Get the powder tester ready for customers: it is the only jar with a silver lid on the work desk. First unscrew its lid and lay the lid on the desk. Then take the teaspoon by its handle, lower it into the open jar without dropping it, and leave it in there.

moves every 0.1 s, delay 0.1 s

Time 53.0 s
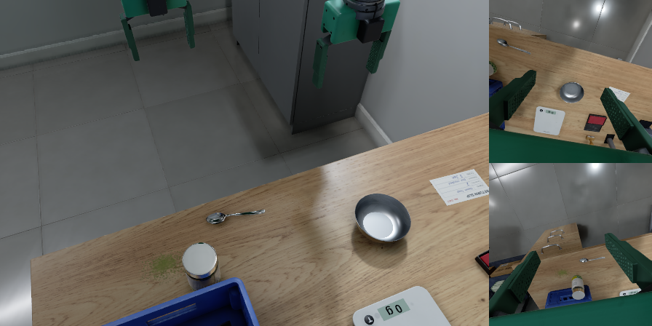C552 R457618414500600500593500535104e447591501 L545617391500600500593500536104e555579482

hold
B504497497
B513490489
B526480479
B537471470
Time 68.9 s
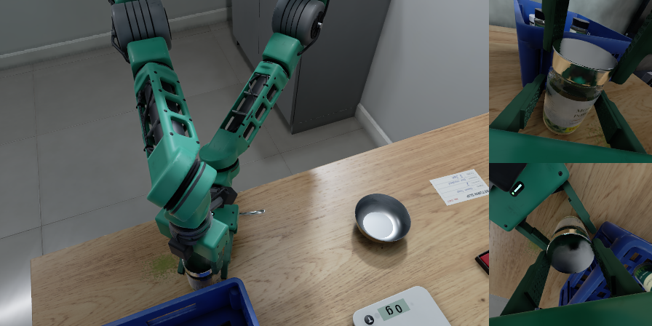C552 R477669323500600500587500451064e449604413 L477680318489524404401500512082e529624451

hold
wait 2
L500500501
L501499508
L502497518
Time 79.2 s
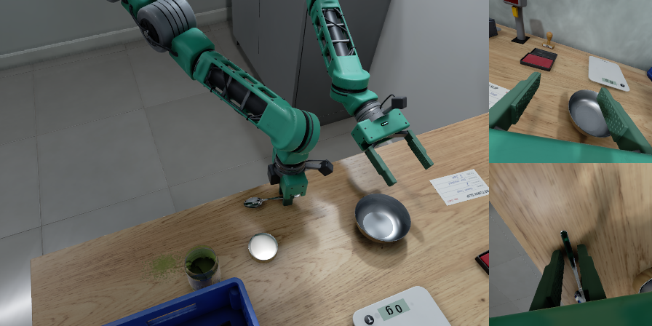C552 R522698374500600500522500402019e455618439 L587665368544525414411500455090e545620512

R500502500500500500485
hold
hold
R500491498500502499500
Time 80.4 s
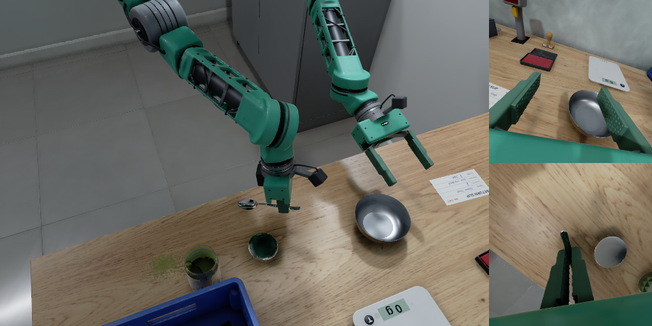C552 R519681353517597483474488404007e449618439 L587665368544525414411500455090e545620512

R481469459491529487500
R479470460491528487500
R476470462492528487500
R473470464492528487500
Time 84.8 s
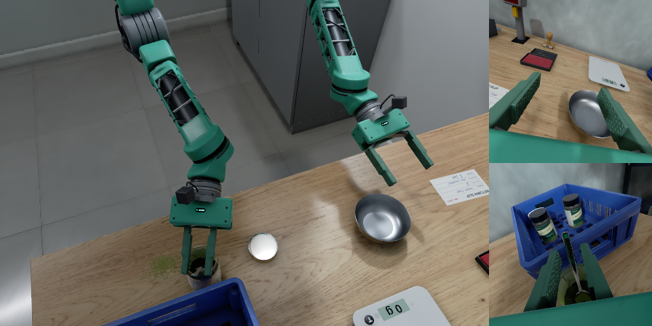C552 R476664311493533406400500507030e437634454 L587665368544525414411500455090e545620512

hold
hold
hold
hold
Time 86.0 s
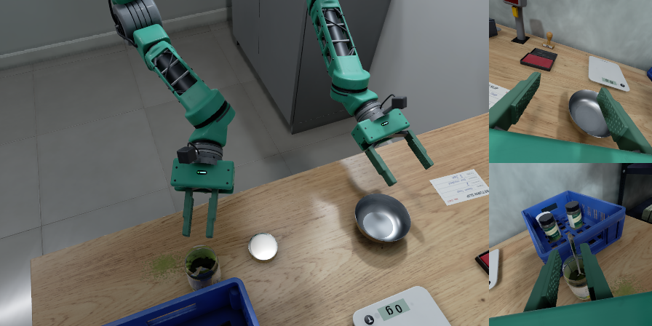C552 R477650326494533406400500507030e430631465 L587665368544525414411500455090e545620512

R501482513
hold
R500497502
hold
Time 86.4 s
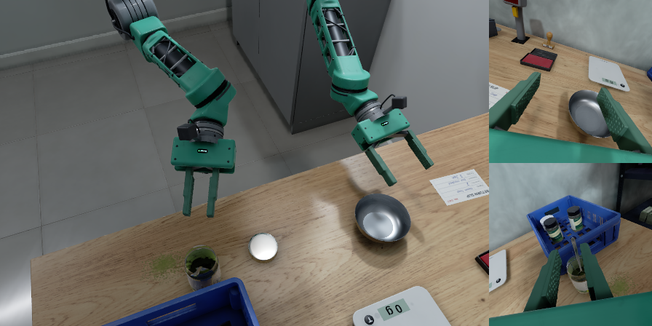C552 R478645329494533406400500507030e429630467 L587665368544525414411500455090e545620512

hold
hold
hold
hold
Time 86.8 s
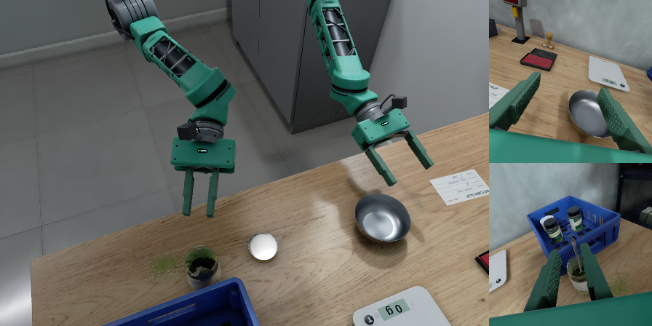C552 R478645329493533406400500507030e429630467 L587665368544525414411500455090e545620512

hold
hold
hold
hold
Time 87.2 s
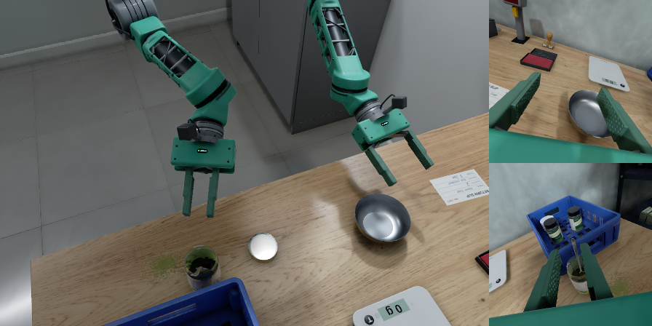C552 R478645329493533406400500507030e429630467 L587665368544525414411500455090e545620512

hold
hold
hold
hold
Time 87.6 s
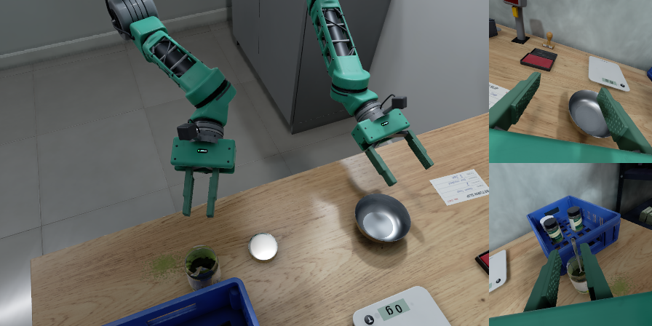C552 R478645329493533406400500507030e429630467 L587665368544525414411500455090e545620512

hold
hold
hold
hold
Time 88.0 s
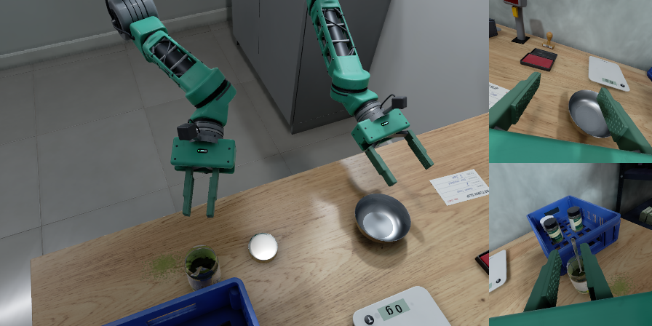C552 R478645329493533406400500507030e429630467 L587665368544525414411500455090e545620512

done
